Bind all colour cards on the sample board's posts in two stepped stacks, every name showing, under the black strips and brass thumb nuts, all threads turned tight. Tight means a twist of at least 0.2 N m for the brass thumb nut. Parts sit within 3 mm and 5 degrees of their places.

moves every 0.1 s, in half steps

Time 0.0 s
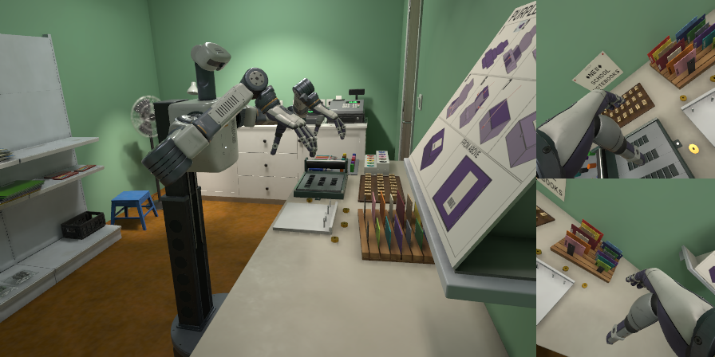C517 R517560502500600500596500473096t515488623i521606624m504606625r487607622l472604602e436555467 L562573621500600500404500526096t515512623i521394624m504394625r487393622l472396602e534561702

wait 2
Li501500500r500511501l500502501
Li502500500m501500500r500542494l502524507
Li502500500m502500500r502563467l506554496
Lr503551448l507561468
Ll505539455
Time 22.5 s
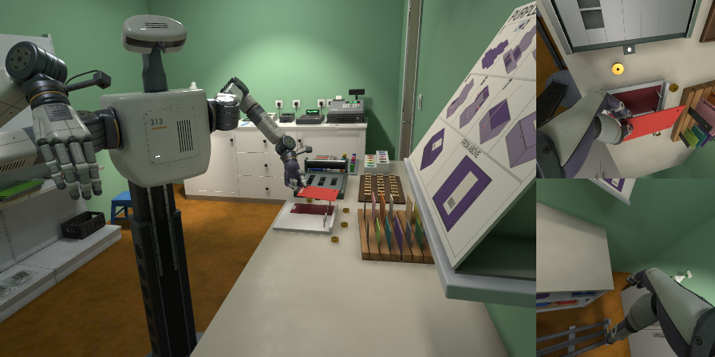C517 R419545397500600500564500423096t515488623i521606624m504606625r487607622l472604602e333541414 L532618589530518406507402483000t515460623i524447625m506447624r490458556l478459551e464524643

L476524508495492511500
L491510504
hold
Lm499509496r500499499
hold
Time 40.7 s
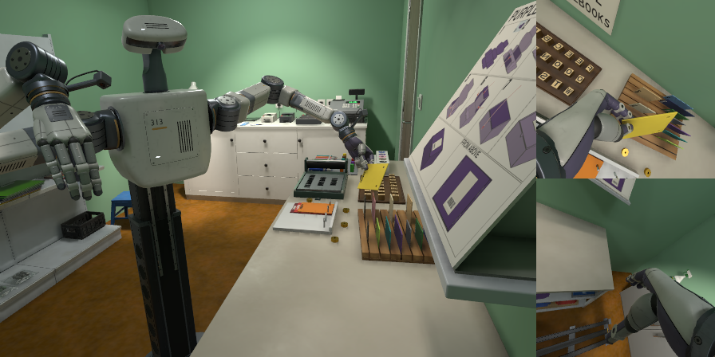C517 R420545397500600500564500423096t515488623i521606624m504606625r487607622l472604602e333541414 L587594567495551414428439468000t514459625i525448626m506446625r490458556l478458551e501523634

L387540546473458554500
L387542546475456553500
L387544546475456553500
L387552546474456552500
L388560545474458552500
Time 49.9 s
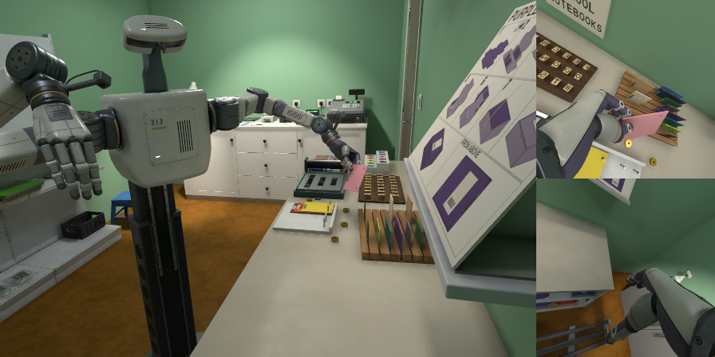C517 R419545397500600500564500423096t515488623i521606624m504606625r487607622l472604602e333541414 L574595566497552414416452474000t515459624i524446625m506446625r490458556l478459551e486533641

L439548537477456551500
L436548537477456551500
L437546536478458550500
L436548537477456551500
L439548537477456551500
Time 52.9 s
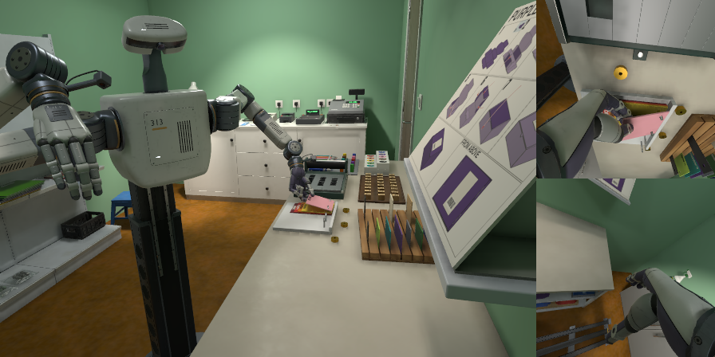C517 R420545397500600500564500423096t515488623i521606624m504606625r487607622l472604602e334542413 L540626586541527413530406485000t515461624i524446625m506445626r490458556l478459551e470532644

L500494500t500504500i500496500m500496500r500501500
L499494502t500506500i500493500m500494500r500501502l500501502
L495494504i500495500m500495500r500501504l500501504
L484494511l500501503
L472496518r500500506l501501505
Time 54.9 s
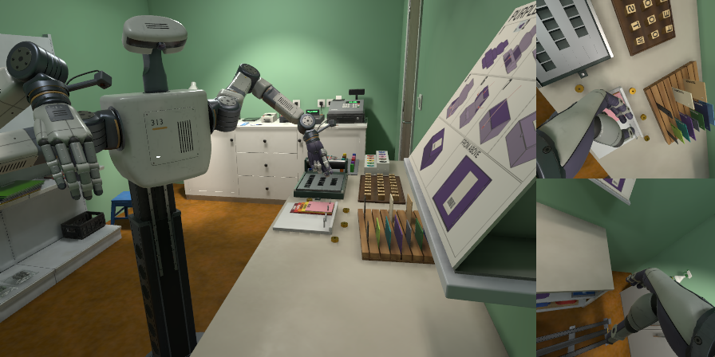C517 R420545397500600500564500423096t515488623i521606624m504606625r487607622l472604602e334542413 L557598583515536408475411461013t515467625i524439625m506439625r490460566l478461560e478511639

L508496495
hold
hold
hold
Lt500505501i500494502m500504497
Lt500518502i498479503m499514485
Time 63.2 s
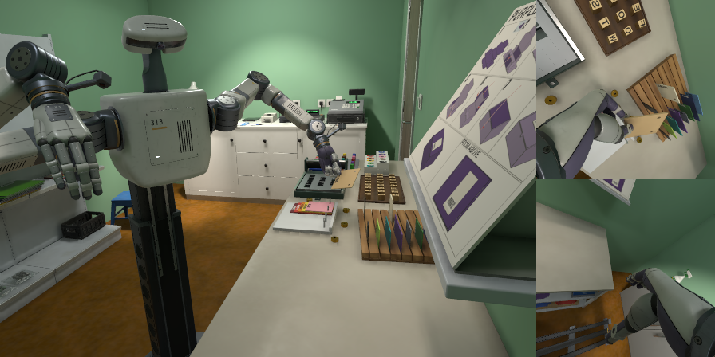C517 R419545397500600500564500423096t515488623i521606624m504606625r487607622l472604602e333541414 L563602576511529405468411469000t515459624i516447625m506455563r490458556l478458551e488518638

L405560541473460549500e436532523
L410574540475462546500e439542521
L421584535479468541500e457550515
L438580527484474532500e472546511
L457564520489482524500e487534506
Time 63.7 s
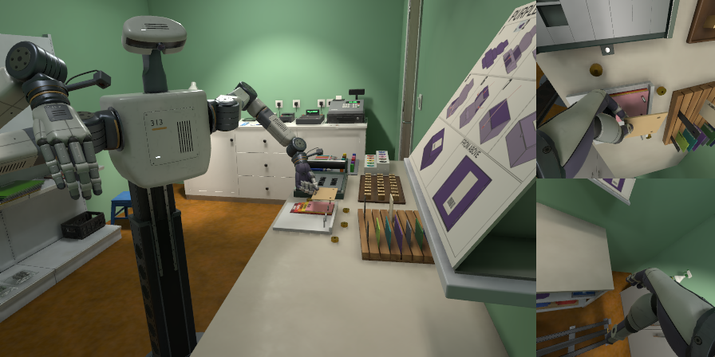C517 R419545397500600500564500423096t515488623i521606624m504606625r487607622l472604602e334542413 L544620584531518407509402484000t515459624i516447625m506455563r490458556l478458551e474529643

L476540511494490513500e496520502
L490518505
hold
hold
L500500500
hold
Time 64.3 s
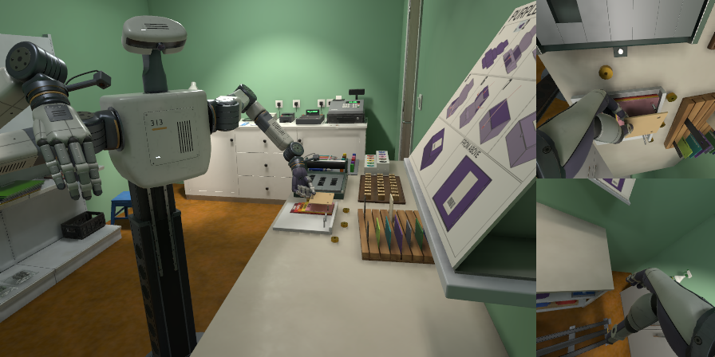C517 R419545397500600500564500423096t515488623i521606624m504606625r487607622l472604602e334542413 L541624585533517407513402486000t515459624i516447625m506455563r490458556l478458551e473532644

hold
L502504501497500508500
L502506501497498512500e510508499
L502508501496498514500
L502508501495498511500e504512500
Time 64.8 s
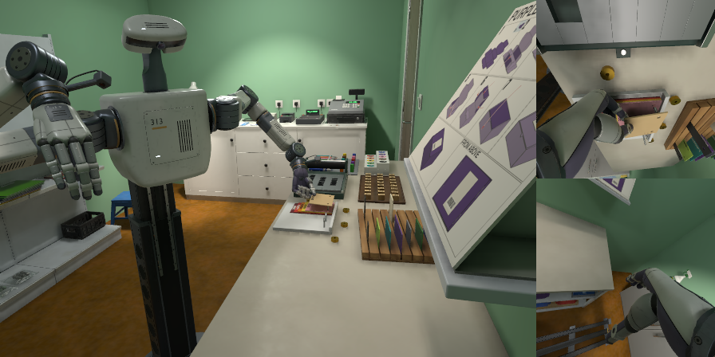C517 R420545397500600500564500423096t515488623i521606624m504606625r487607622l472604602e333541414 L542625585532518407520403489000t515459624i516447625m506455563r490458556l478458551e474533644

L500508500497498508500e503516499
L500508500e500512500
L500508500e503508499
L500506500499500502500
L501510498502500508500
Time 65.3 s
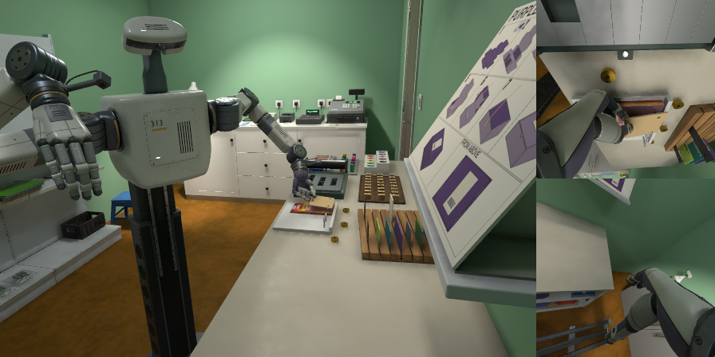C517 R419545397500600500564500423096t515488623i521606624m504606625r487607622l472604602e334542413 L542627585533518407524403490000t515459624i516447625m506455563r490458556l478458551e475535643

L501508498504500517500e527488496
L501506498505500515500e522492495
Re500502500
hold
hold
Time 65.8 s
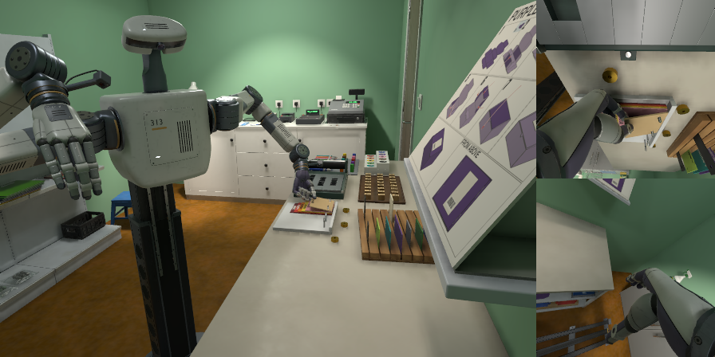C517 R419545397500600500564500423096t515488623i521606624m504606625r487607622l472604602e334542413 L542628585531523408531406488000t515460624i517448625m506455563r490458556l478458551e479533643

hold
L502498501t502490497i501509497
L502496501t500499500i500501500
L500494500t500502500i500498500
L500494500t500504500i500497500
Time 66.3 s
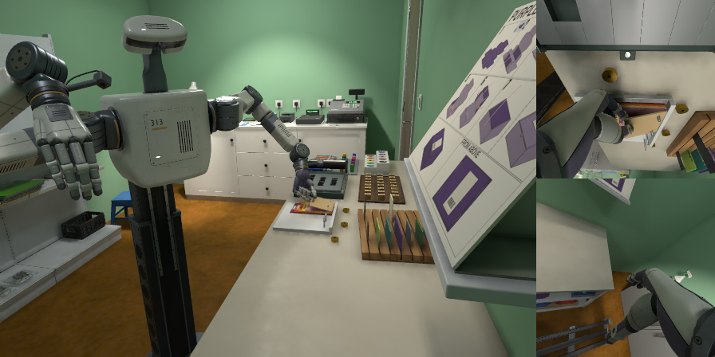C517 R419545397500600500564500423096t515488623i521606624m504606625r487607622l472604602e334542413 L542628585531522408531406488000t515462624i516446626m506455563r490458556l478458551e479533643

L497494501t500506499i499494499m500500502r500501502l500501501
L495494504t500506500i499493500m500499504r500503503l501502505
L488494507t500503500i499495500m500500505r500502506l500501504
L484496511m500502507l501502504
L479496515r500500503l500501504
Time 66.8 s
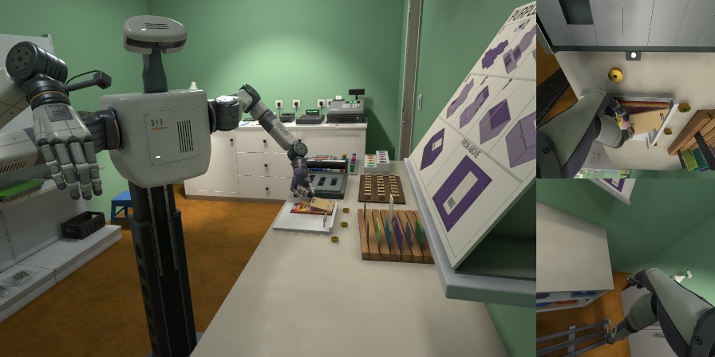C517 R420545397500600500564500423096t515488623i521606624m504606625r487607622l472604602e334542413 L539626587531522408531406488005t515467624i515439625m507456570r490460562l478461556e477532643

L476496518m500501504r500500502l501501504
L477490521m500500502r500500502l500499503
L480482520m500500502r500500502l501500502
L491464518501502498500r500500502l500500501
L505446510503506492500r500500502
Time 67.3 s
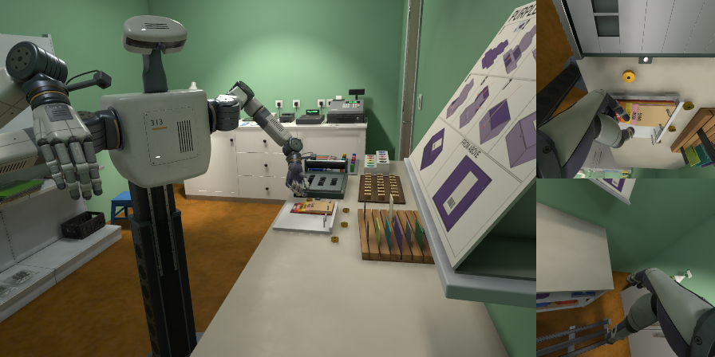C517 R419545397500600500564500423096t515488623i521606624m504606625r487607622l472604602e334542413 L535621592531523408530406487004t515467624i515439625m507457574r490460565l479461560e470528644

L532430494508518479500
L559424478515530465500
L578436464520540454500
L582454460521542449500
L584470458522542447500
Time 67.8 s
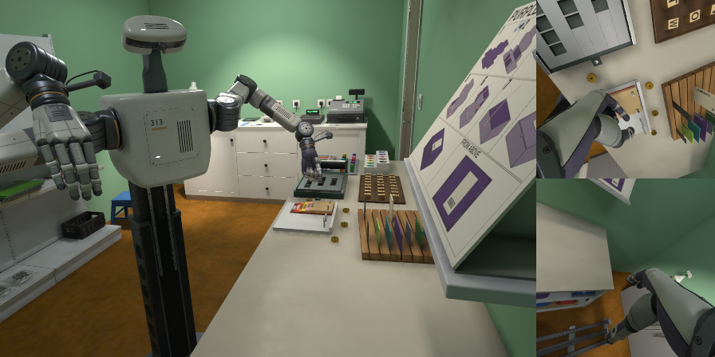C517 R420545397500600500564500423096t515488623i521606624m504606625r487607622l472604602e334542413 L551606585511530405490406469004t515467624i515439625m507457574r490460566l478461560e474522642

L584478458522542447500
L582488457523542449500
L583492456523542449500
L581498455521542449500
L580498456521542449500
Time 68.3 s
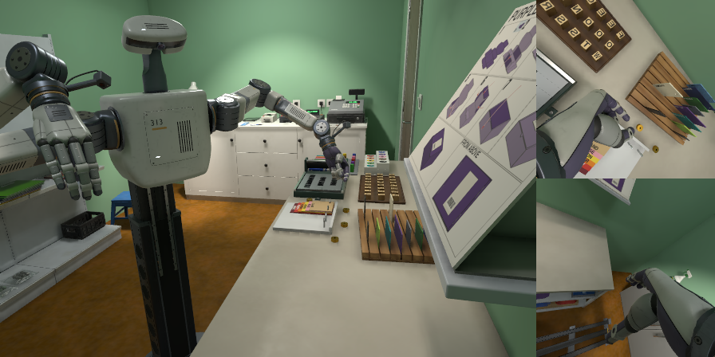C517 R420545397500600500564500423096t515488623i521606624m504606625r487607622l472604602e334542413 L571604574493548412438429466004t515467624i515439625m507457574r490460566l478461560e489526639

L580498456522542447500
L580498456523542449500
L578500455523542449500
L577500454523542449500
L576500456522542447500
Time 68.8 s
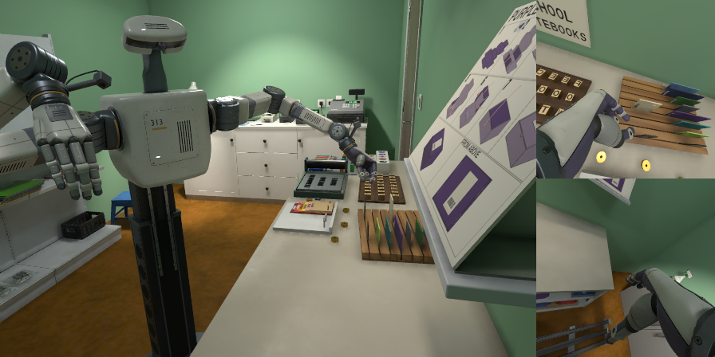C517 R419545397500600500564500423096t515488623i521606624m504606625r487607622l472604602e334542413 L591604563489569428405472487004t515467624i515439625m507457574r490460566l478461560e504533633

L577502454522542447500
L572516454521538452500
L563534453518534457500
L543546463514524471500
L517548477506510487500
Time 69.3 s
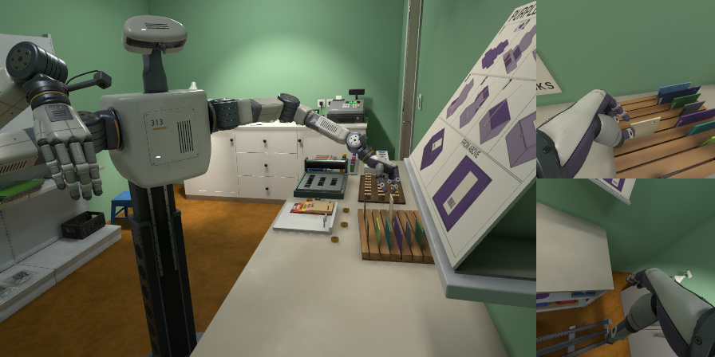C517 R420545397500600500564500423096t515488623i521606624m504606625r487607622l472604602e334542413 L607611553496582442401505514004t515467624i515439625m507457574r490460566l478461560e519541623

L501532491
hold
hold
hold
hold
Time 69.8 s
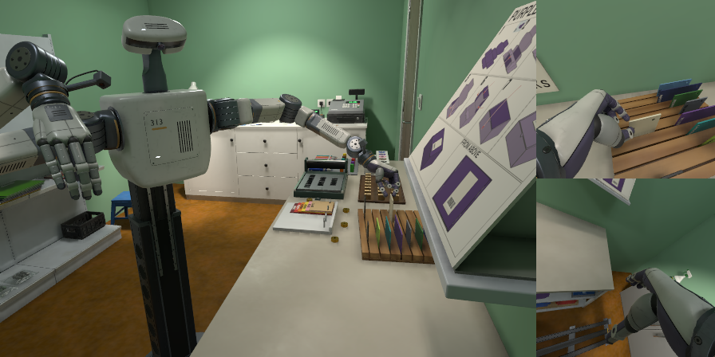C517 R419545397500600500564500423096t515488623i521606624m504606625r487607622l472604602e334542413 L607614553497581442401506514004t515467624i515439625m507457574r490460566l478461560e520542622

L500518488t500496500i500505500
L499532480
L498526485i501505500
Lt501496500i501505500
Lt500497500i500505500
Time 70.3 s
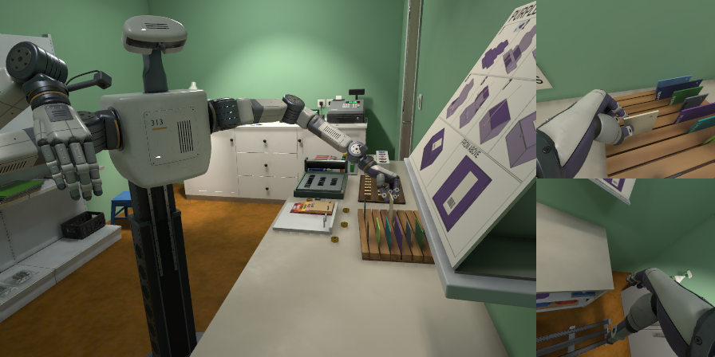C517 R420545397500600500564500423096t515488623i521606624m504606625r487607622l472604602e334542413 L607619550497581442401506514000t515462624i516445626m507457574r490460566l478461560e523543620

Lt500497500i500505499
L500500500t500500499i500502499
Lt501492497i502508497m500500499r500499499l501499499
Lt502484494i503515494m500500497r500500497l501500497
L500496500t502481493i503519492l501500497
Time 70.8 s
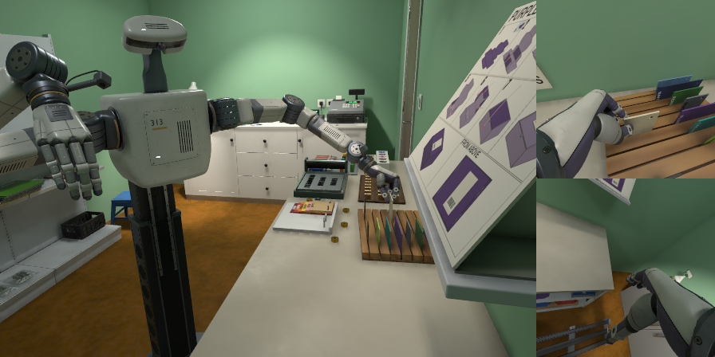C517 R420545397500600500564500423096t515488623i521606624m504606625r487607622l472604602e334542413 L607619550497581442401506514000t515460624i518448625m507457572r490460564l479461558e523543619

L500476500m500500497r500500497l501500497
L500450500i502519491m500500497r500500497l501500497
L498420499m500500497r500500497
L496396502499498502500m500500497r500500497l500500498
L484390511494490510500e457486537
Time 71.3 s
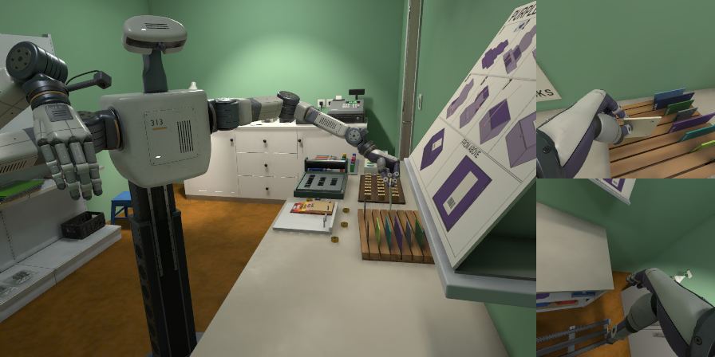C517 R420545397500600500564500423096t515488623i521606624m504606625r487607622l472604602e334542413 L606601550497581442401505512000t514460624i517448625m507457567r490460560l479461554e519539623

L468402520488480523500t504482493m500500497r500499497l500500498e452492541
L452440531482470536500
L440482538476464544500m500500497l500499498
L433510542473460549500
L433520542475458550500i503518492m500499498r499499499
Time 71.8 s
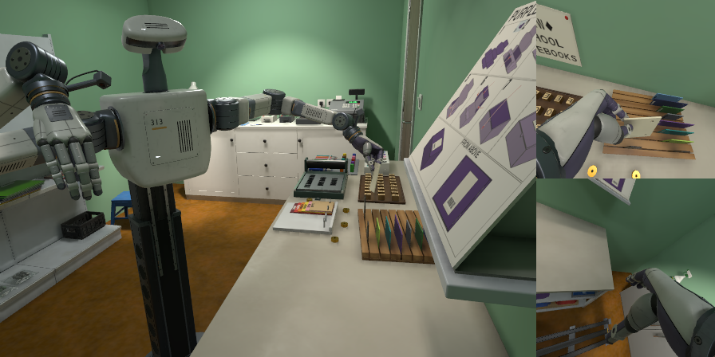C517 R420545397500600500564500423096t515488623i521606624m504606625r487607622l472604602e334542413 L592592558491567426405471486000t514460624i517448625m507457564r490459557l479460552e505535633

L434524541476458549500
L431524541476458549500t504482493i503518492m500499499r500499499l500499499
L429524540475460550500
L429524540475460550500
L431524541475460550500t505483493r499498499l500499500
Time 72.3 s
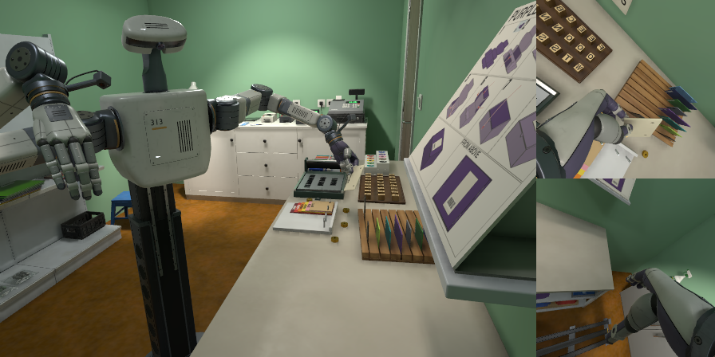C517 R419545397500600500564500423096t515488623i521606624m504606625r487607622l472604602e334542413 L574597568497545411437430466000t514459623i517448625m507455563r490458556l478459551e492531639

L431526541476460549500e443498518
L429532540476460549500
L427540539476458549500
L427550539476458549500
L429562537475460546500
